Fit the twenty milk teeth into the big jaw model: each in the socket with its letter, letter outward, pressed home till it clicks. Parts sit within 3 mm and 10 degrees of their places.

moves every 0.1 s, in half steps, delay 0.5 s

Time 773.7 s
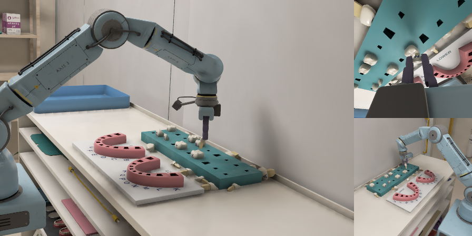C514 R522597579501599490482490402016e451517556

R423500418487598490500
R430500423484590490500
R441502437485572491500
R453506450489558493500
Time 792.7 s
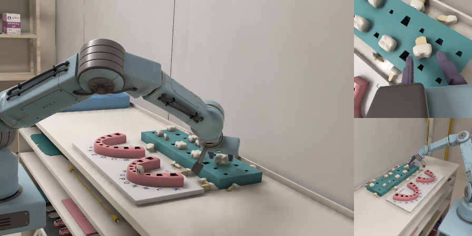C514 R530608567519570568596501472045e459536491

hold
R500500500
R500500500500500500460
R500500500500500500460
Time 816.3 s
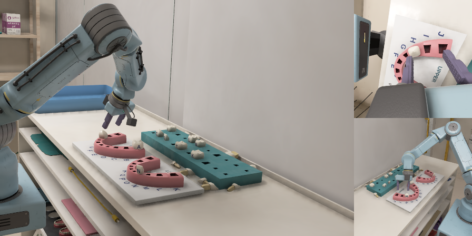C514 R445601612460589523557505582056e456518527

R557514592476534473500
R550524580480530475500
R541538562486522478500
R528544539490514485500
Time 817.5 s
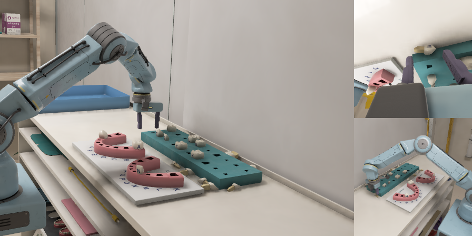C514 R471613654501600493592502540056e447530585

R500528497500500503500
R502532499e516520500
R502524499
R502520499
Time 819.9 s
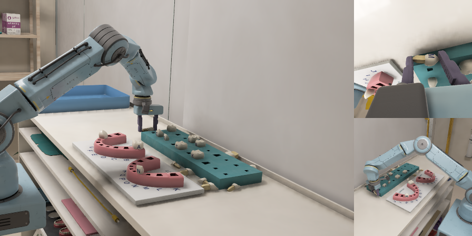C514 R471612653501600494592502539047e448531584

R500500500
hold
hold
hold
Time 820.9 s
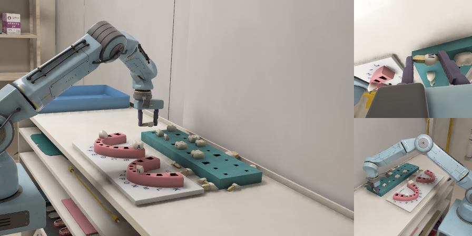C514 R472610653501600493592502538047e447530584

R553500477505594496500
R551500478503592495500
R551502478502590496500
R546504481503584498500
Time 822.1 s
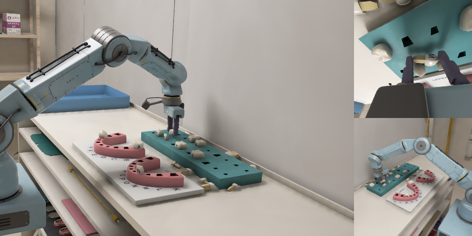C514 R499611642501600497530497405047e451532582

R500502500500500500510
hold
hold
hold
R500496500
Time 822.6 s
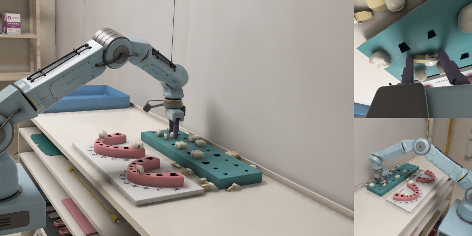C514 R500613641501600498525497403047e452534582

R500478503
R498460504500498500500
R499456498506484501500
R499464488514468502500e509472453
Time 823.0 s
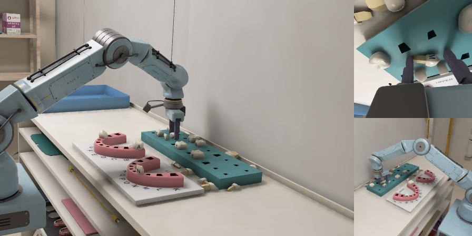C514 R500613641501600498525497403057e452534582

R500478477523450500500
R501488472532434498500
R498494468535424493500
R500496467536424487500
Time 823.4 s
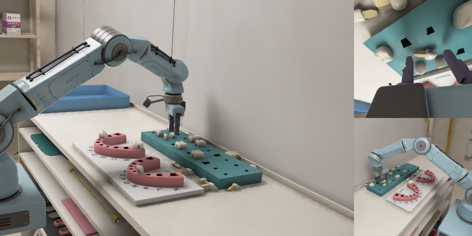C514 R499606642501600499530499404057e451531581

R498498468536426484500
R500498467536430482500
R498498468537434476500e536524393
R498498471536438472500e535534396
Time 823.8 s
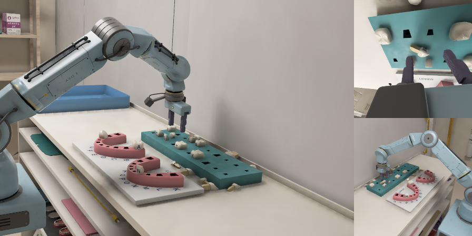C514 R499603636498598520569516429057e455525563

R498502478530448474500
R498506491524460479500
R498512504514478489500
R499516511505492496500
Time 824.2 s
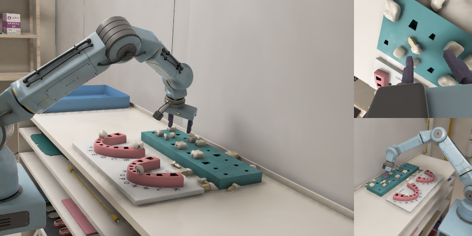C514 R499603629495590544597516479057e462526542

R497510512
R499504506
hold
hold
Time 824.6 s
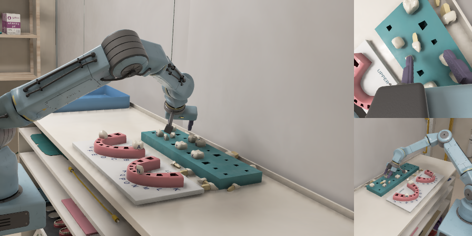C514 R498604627493582557599501510057e467534529

hold
R500500500500500500469
hold
hold
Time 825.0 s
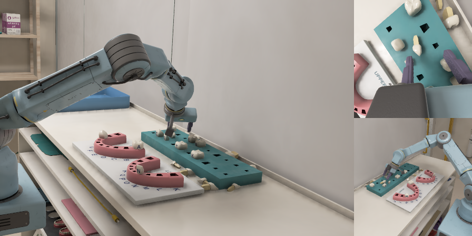C514 R498605629493582557599501511057e468535530

hold
hold
hold
R498506504
R497518512500504500500
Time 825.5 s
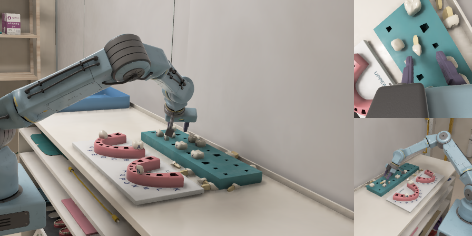C514 R498605629493582557599501511031e468535530

R498526517
R500524516500504500500
R500518513
R500514510
R501510507
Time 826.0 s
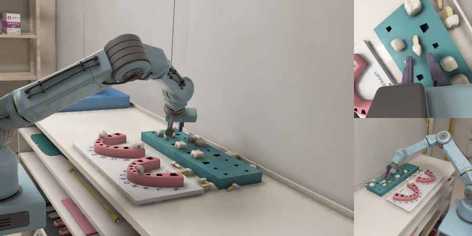C514 R498605629493582557599501511026e468535530

R500506503
hold
hold
hold
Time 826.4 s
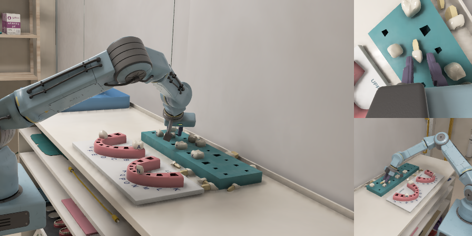C514 R498611632494582558600501508026e469537535

R500498500500500500473
hold
R500500500
hold
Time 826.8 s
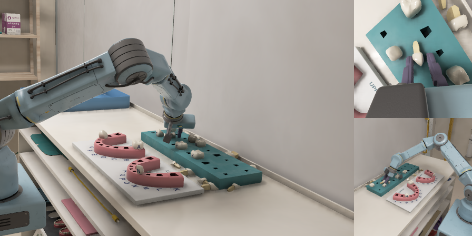C514 R498612633494582558600501508026e470537535

hold
hold
R500492500
R500476500
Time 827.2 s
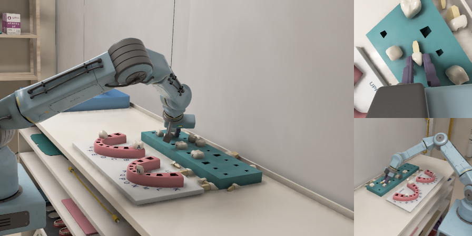C514 R498612633494582558600501508019e469537535

R500464497
R499460496498502501500
R498462481496508511500
R493466455491518525500
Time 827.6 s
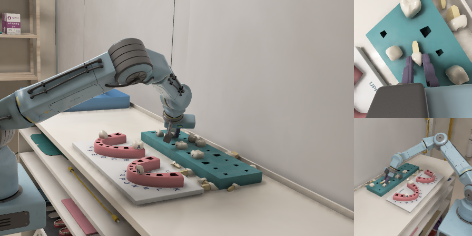C514 R498611633494582558600501508018e469537535

R490478419484530538500
R485490393478540550500
R481500378472546558500
R479502369466548560500e477476452
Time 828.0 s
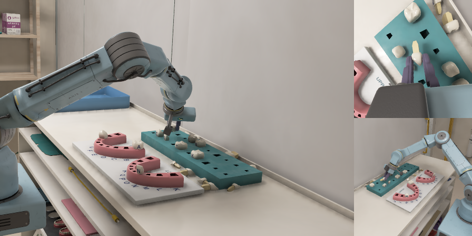C514 R497603631493582556600504505018e467532533

R479500369462550558500e477478457
R479500366460550556500e477476467
R480502368456550555500e479478476
R480500368451550551500e481482482
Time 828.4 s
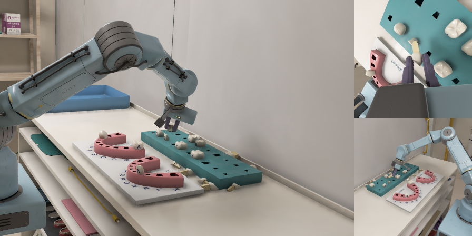C514 R495600614482585549593531480018e463527526

R480500371449548548500
R479498369447546546500
R482500377446542542500
R484500388450538537500
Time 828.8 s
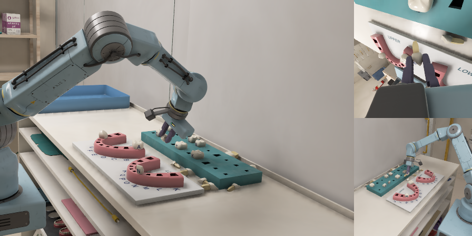C514 R491600586461585536559552439018e458522517

R486500407457530529500
R489500425463522521500
R492502445472516517500
R494506464481512512500
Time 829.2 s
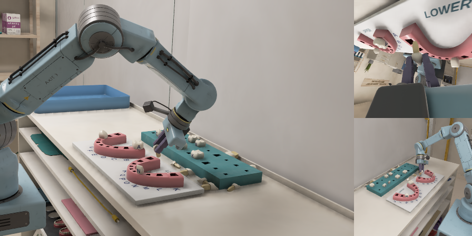C514 R486600555441578520510532406018e454518513

R497508480489506506500
hold
hold
hold
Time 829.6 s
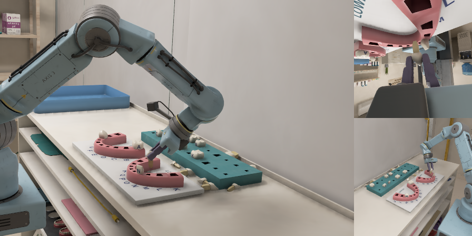C514 R484599539431572512488505401018e454518512

hold
hold
R500506497500506500500
R502512496500510497500
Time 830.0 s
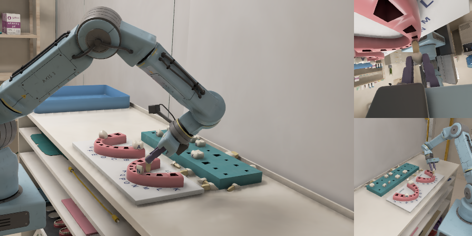C514 R484600536430570510486500401018e454519512

R500516497500508497500e502506486
R500518500
R500520500
R500522500
R499522498500500500500
R499522498
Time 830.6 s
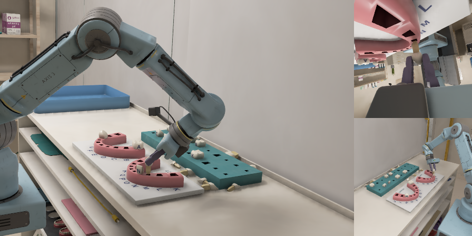C514 R484602536431571514481500402018e454520511

R497520500
R497516500
R496518498
hold
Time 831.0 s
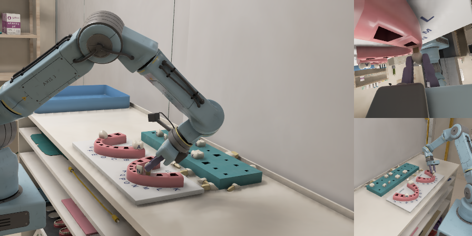C514 R484607536431571514481501402018e456522510

R497510500
R499504498
R499500498
R500496497
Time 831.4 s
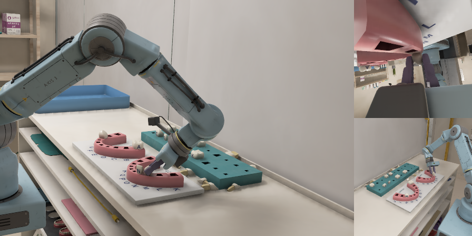C514 R484608536431571514480501402018e457523510

hold
hold
R502496499500500500535
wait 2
R500498497
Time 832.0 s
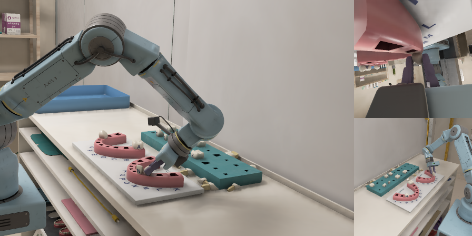C514 R484608536431571515480501402018e457522510

hold
hold
R502496496
R515482496
R526470497
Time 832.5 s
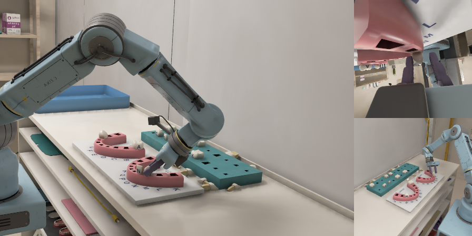C514 R484608536431571515480502402038e457522510

R525468513499498496500
R516476536501496489500
R517486573504494479500
R522496602507492469500
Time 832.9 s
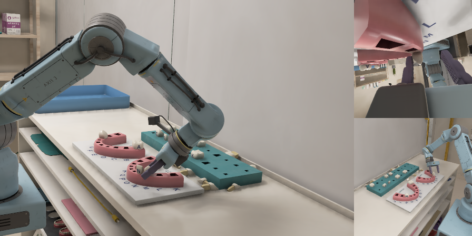C514 R484608536431571515480502402053e457522510

R525502623507490464500e494484548
R527502631508490461500
R531504633508490461500
R529504635506488462500
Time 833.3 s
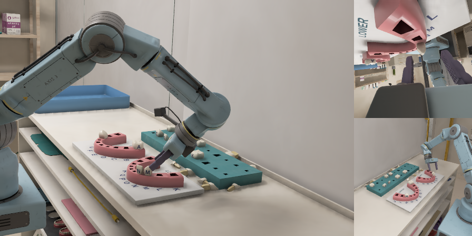C514 R489601541435575514482503402053e456520515

R529502635505488461500
R529502635504488459500
R530502632504488459500
R531502633502486460500
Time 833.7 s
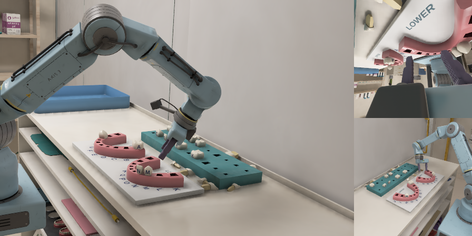C514 R494602563453587514491511401053e455517523

R531502633502486460500e497516586
R530500636501486459500e495520591
R528502630499488460500e488526595
R528502630498488461500e485534601
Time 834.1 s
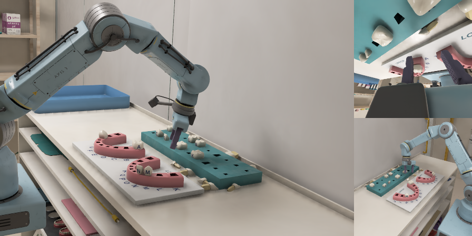C514 R500602592478597514504515401053e454517539

R528508620497488464500
R528512607497490467500
R526524589496492472500
R523532568497494480500
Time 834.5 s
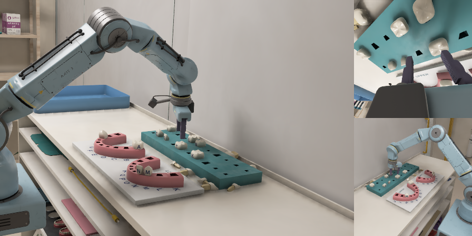C514 R506603620505599514518513403053e454520557

R521532540499498488500
R514528517499500493500
R508518504
hold
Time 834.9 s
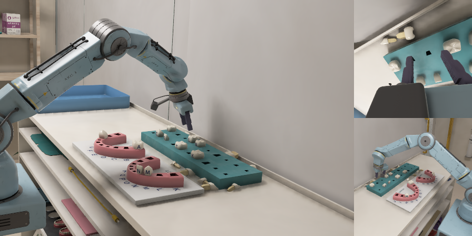C514 R512605649531594514530504405053e450531582

hold
hold
hold
R506514501
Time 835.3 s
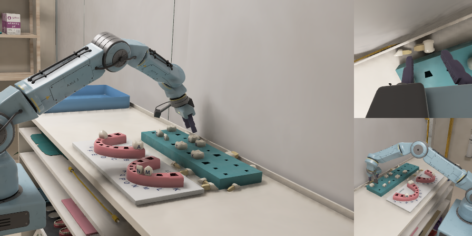C514 R516611656538592513532500405053e450538588

R511526501
R514530502500498503500
R511522501
R508518501500500500500
R506514501
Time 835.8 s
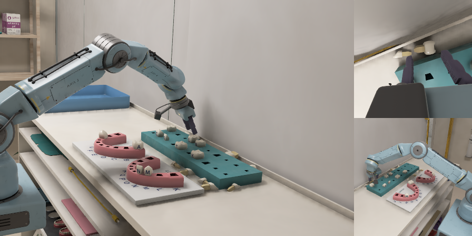C514 R516611656538592513532500405053e451538588

R503508500
hold
hold
R500500500500500500460
